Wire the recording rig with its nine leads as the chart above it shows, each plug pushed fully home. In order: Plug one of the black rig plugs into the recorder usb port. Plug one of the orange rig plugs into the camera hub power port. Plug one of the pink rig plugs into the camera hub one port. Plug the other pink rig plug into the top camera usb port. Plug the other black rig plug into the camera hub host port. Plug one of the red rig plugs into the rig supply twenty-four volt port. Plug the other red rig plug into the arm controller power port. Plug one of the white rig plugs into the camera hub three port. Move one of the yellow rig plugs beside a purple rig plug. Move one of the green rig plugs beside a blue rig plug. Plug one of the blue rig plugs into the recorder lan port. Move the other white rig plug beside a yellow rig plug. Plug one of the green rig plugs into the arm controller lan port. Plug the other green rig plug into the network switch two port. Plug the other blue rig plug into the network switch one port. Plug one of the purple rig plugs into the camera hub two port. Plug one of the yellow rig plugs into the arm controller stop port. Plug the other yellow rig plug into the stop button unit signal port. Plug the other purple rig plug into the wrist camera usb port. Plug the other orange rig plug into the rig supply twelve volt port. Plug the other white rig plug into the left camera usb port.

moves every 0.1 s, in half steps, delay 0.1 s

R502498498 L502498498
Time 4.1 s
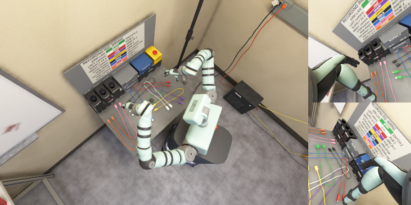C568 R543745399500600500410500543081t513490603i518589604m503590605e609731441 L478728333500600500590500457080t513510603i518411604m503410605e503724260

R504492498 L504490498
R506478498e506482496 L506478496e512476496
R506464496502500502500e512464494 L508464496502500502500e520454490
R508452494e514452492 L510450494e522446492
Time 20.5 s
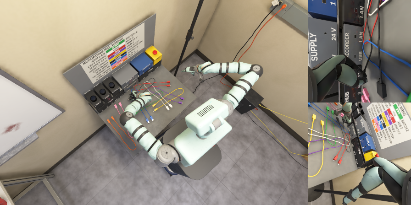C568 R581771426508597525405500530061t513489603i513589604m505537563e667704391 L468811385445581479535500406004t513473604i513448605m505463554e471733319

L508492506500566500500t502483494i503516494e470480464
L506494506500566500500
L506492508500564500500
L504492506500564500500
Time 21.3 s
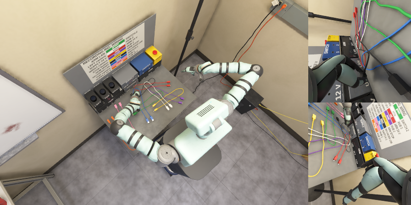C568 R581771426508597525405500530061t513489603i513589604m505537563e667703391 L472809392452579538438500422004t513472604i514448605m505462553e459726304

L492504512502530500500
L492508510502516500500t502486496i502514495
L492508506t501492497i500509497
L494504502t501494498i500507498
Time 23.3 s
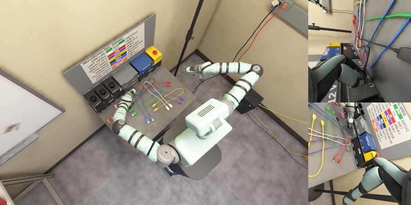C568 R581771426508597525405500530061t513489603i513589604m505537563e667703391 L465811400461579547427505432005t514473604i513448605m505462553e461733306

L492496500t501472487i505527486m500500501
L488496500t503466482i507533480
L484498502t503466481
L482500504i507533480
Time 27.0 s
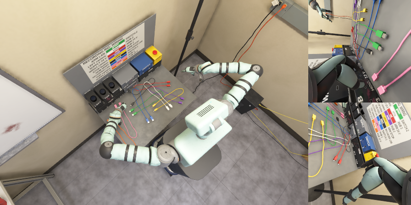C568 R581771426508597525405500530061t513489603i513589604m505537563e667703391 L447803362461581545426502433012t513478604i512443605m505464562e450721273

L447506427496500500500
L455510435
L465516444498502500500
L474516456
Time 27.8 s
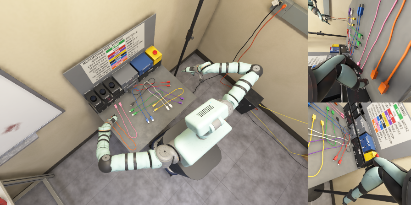C568 R580771426508597525405500530061t513489603i513589604m505537563e667703391 L433808341462582543425500434012t513478604i512443605m505464562e450724256

L502498500
L502500500
L502514498
L504528498
L504532498500502500500
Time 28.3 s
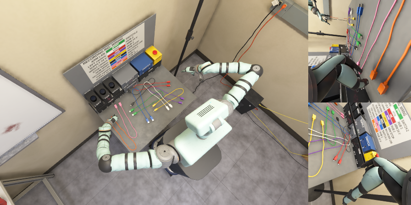C568 R581771426508597525405500530061t513489603i513589604m505537563e667703391 L433810341462582543425500433012t513478604i512443605m505464562e450725257

L502532498
L502524498
L502516498
hold
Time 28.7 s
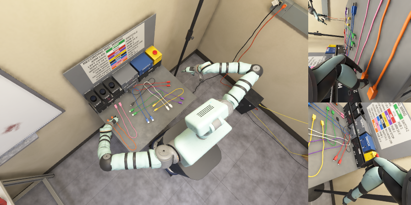C568 R580771426508597525405500530061t513489603i513589604m505537563e667703391 L434817341462582543425500434012t513478604i512443605m505464562e450730258

hold
hold
Lt500498500i501503500
Lt500496500i501505500
hold
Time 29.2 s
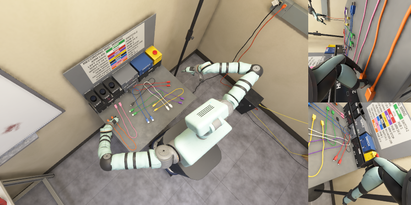C568 R581771426508597525405500530061t513489603i513589604m505537563e667703391 L434818341462582543425500434011t513477604i513444605m505464562e450731258

Lt500496500i500505500
Lt500497500i500505500
Lt500497500i501505500
Lt500497500i501506500
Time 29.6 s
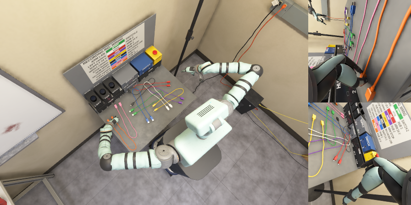C568 R581771426508597525405500530061t513489603i513589604m505537563e667703391 L434818341462582543425500434004t513473604i513450606m505464562e450731258

Lt500497499i501505498
L500500498t501491497i502511495m500500498
Lt502484494i503516492m500500497
L500496498t501485495i502514494
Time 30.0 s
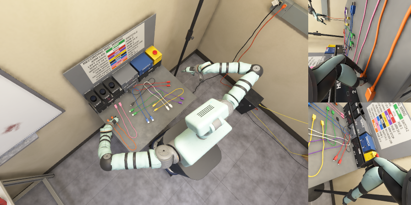C568 R581771426508597525405500530061t513489603i513589604m505537563e667703391 L434818341462582543425500434002t513472604i514452605m505464561e450732258

L502486498t501484494i502515494m500500497
L504474502t501487495i502513495m500500497
L512458514t501492498i501508498
L520446530500498500500t501495499i501506498m500500497
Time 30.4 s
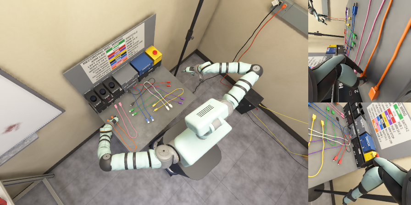C568 R580771426508597525405500530061t513489603i513589604m505537563e667703391 L434815342462582543425500434001t513472604i513452605m505464558e450729258

L533446548i501507498
L543452564500498500500t501493498m500500497
L551468575i501506498
L555482581500498500500
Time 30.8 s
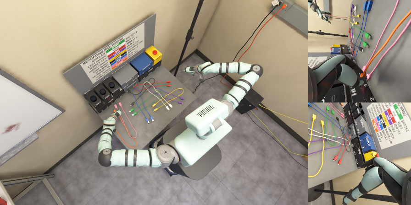C568 R581771426508597525405500530061t513489603i513589604m505537563e667703391 L442805354462582542426500433003t513473604i513452605m505463555e450721264

L555494581m500499499
L555502577500498500500t501492498i501507498
L549510569m500499499
L539518560502498500500t501491497i501509497
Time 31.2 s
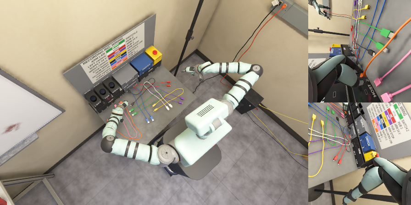C568 R581771426508597525405500530061t513489603i513589604m505537563e667703391 L454805372461582541427500432003t513472604i513451605m506463553e451720281

L524520544502498500500t501489497i502511496
L510520528t501488496i502513495
L498516516t501490497i502511496
L494512508t501494498i501506498
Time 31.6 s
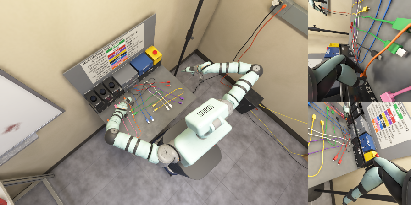C568 R581771426508597525405500530061t513489603i513589604m505537563e667703391 L458810381461582541428500431002t513472604i513452605m506462553e454725291

hold
hold
L500496498
hold
L498498500
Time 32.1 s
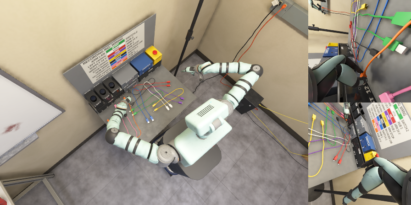C568 R581771426508597525405500530061t513489603i513589604m505537563e667703391 L457811382461582542428500431003t513473604i513451605m506462553e454727292

L494498506
L488496512
L486496514
L484496514
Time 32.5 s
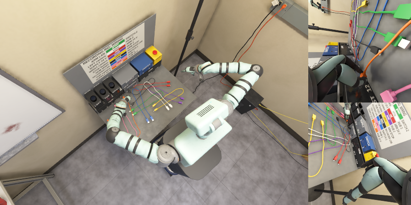C568 R581771426508597525405500530061t513489603i513589604m505537563e667703391 L455811384461582542427500431003t513473604i513451605m506462553e455727295

L486496514500500502500
L490496510
L492496506
L492496506
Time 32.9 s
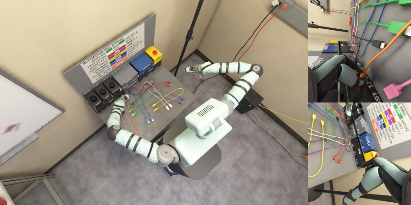C568 R581771426508597525405500530061t513489603i513589604m505537563e667703391 L452811387460582541427500431003t514473604i513451605m506462553e456728297

Lt500491497i501508497
Lt499490497i501510497
Lt499488496i502511495
Lt499487496i502513495
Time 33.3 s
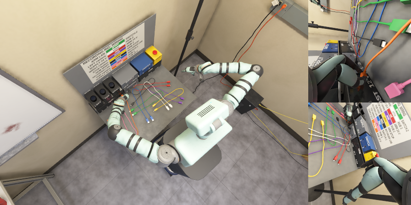C568 R581771426508597525405500530061t513489603i513589604m505537563e667703391 L452811387461582542427500431003t515472604i513452605m506462553e456728298

Lt500481493i503518492
L492498500t502471485i506527484m500500501
L488498502t503467482i506532480
L488498504t502467482i504532479
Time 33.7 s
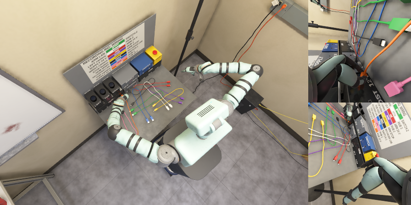C568 R581771426508597525405500530061t513489603i513589604m505537563e667703391 L451811387461582541427500431001t515471603i515452605m506462553e456728298

L484500506t503467482i506533479m500500499
L482500506
L482500506
L486500506
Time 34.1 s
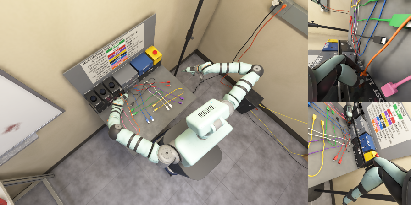C568 R581771426508597525405500530061t513489603i513589604m505537563e666703391 L450811388461582542427500432001t515471604i514452605m506462553e457729299

L490498504
L496498500
L500498496
L500498496
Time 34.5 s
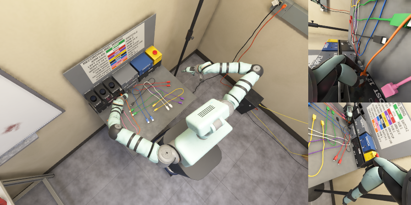C568 R581771426508597525405500530061t513489603i513589604m505537563e666703391 L450811388461582541427500431001t515471604i514452605m506462553e457729299

hold
hold
Lt502475488i505526486
Lt500491497i501510497
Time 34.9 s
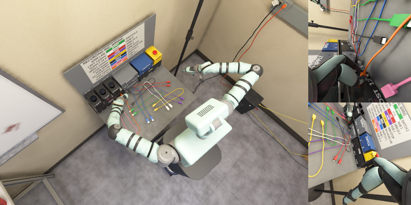C568 R581771426508597525405500530061t513489603i513589604m505537563e667703391 L451811388460582542427500431001t514471604i514452605m506462553e457728298

Lt500501500i500499500
Lt500501500i500499500
Lt500502500i500499500
L500498498t500502500i500499500
Lt500506500i500495499m500500501
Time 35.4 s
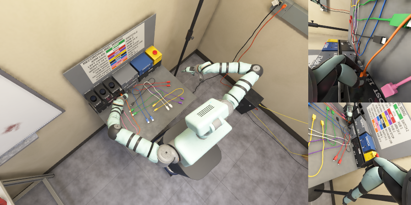C568 R581771426508597525405500530061t513489603i513589604m505537563e667703391 L450811388460582542427500431004t514473604i513449606m506462553e457728298

Li500494499m500500502
Lt499504501m500501506
Lm500500505
L502496496i499499501m500500505
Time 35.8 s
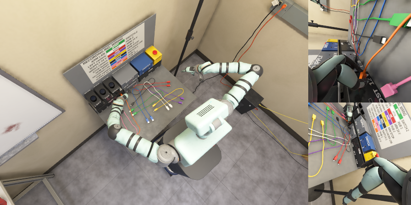C568 R581771426508597525405500530061t513489603i513589604m505537563e667703391 L450811388460582542427500431012t514478604i513444605m506463555e457728298

L506488492m500500505
L510478488m500500502
L512472476500502500500m500500502
L512470464500506500500
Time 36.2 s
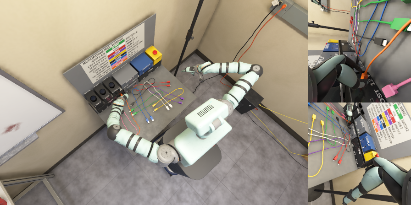C568 R581771426508597525405500530061t513489603i513589604m505537563e667703391 L452808387460582542427500431013t513479605i512442606m506463561e456724296

L501474446500510500500
L487480434500514498500
L467492434500518498500
L451502445500520500500
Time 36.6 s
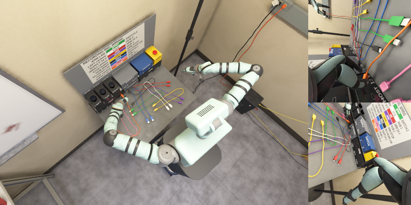C568 R581771426508597525405500530061t513489603i513589604m505537563e667703391 L452804377463582544423500436013t513479605i512442606m506463562e453721287

L444512465500522500500
L444516485500520500500
L454516495498516500500
L468512498498512500500
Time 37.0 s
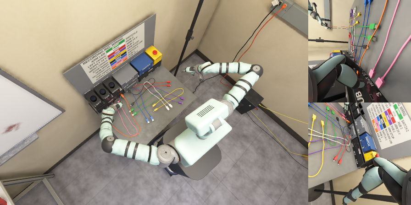C568 R581771426508597525405500530061t513489603i513589604m505537563e667703391 L440806369471582550414500449013t513479605i512442606m506463562e451726282

L484506500500506500500
L496500498
hold
hold
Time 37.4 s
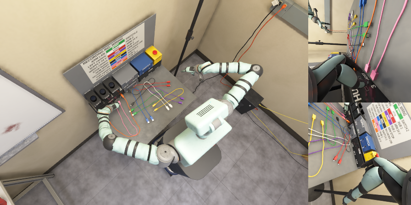C568 R581771426508597525405500530061t513489603i513589604m505537563e667703391 L436809369474582551411500454013t513479605i512442606m506463562e452730284

L500514498
L500530496
L502534496
L500530496
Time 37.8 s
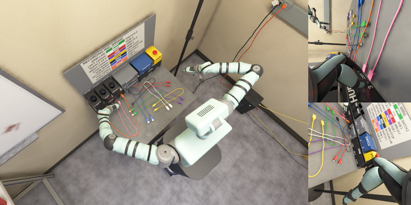C568 R581771426508597525405500530061t513489603i513589604m505537563e667703391 L436813369474582551411500454013t513479605i512442606m506463562e452734285

L502524496
L502516498
hold
hold
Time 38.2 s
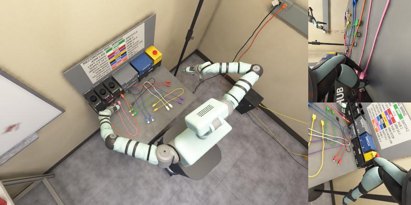C568 R581771426508597525405500530061t513489603i513589604m505537563e667703391 L436818368474582551411500454013t513479605i512442606m506463562e453737286

L502498498
hold
Lt500496500i500505500
Lt500494500i500507500
Li501507500
Lt500494500i501508500
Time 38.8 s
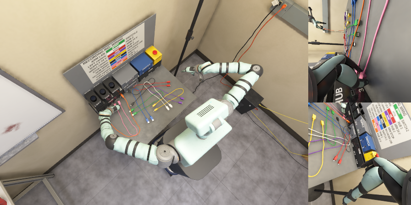C568 R581771426508597525405500530061t513489603i513589604m505537563e667703391 L436818368474582551411500454008t512475605i513446606m506463562e453737286

Lt501498499i501505499
Lt501492497i502510496
Lt502485495i503516494m500500497
Lt502483495i503516494
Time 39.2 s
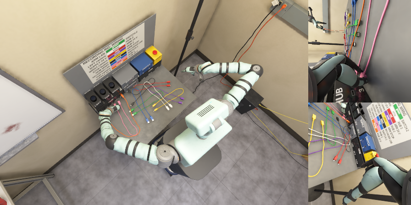C568 R581771426508597525405500530061t513489603i513589604m505537563e667703391 L436818368474582551411500454006t513474605i513449606m506463562e453737286

L500496498t502482494i503517493
L500488498i503518493m500500497
L500476494t501485495i502516494
L500460484500496500500t501490497i501511496m500500497
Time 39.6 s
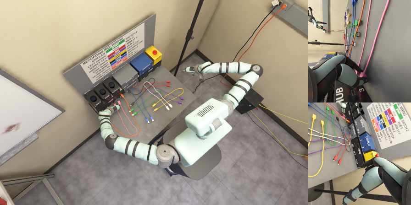C568 R581771426508597525405500530061t513489603i513589604m505537563e667703391 L436818368474582551411500454004t513473604i514449606m506463559e453737286

L500452472500492500500t501492497i501509497
L493448454500486500500i501509497m500500498
L485452440500482500500t501490497m500500498
L471466434500480500500t501488497i501511496m500500498
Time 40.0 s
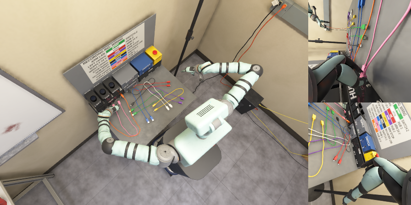C568 R581771426508597525405500530061t513489603i513589604m505537563e667703391 L435808362470582549415500448005t513474604i513449606m506463556e450727277

L457486436500480500500t501486496i502513495m500500498
L453506447500480500500t501488497i502511497m500499498
L456516461500482500500t501491498i501508498
L468520476500488500500
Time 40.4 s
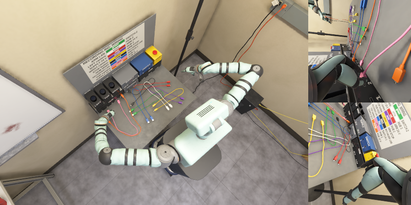C568 R581771426508597525405500530061t513489603i513589604m505537563e667703391 L426805349463582544424500435005t513474604i513449606m506462553e450724265

L480520490500492500500t501492498i501509497
L488516500
L492510504
hold
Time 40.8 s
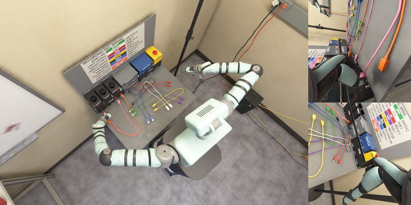C568 R580771426508597525405500530061t513489603i513589604m505537563e667703391 L420810346460582541428500431006t513474605i513449606m506462552e449728265

hold
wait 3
L502496500
hold
hold
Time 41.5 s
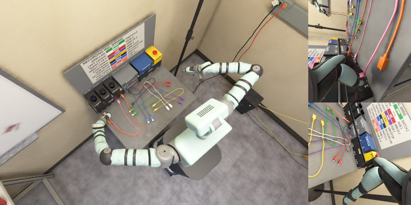C568 R580771426508597525405500530061t513489603i513589604m505537563e667703391 L420811347460582541428500431006t513474605i513449606m506462552e449728265

hold
L496498506
L490498512
L486498516498502502500
L486498516
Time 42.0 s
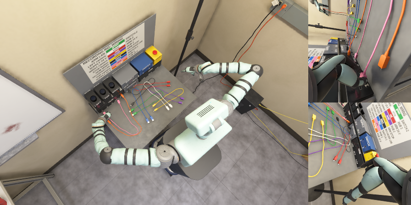C568 R581771426508597525405500530061t513489603i513589604m505537563e667703391 L419811349460582541428500431006t513474605i513449606m506462552e449729267

L488496514
L490496510
L494496508
L496496506
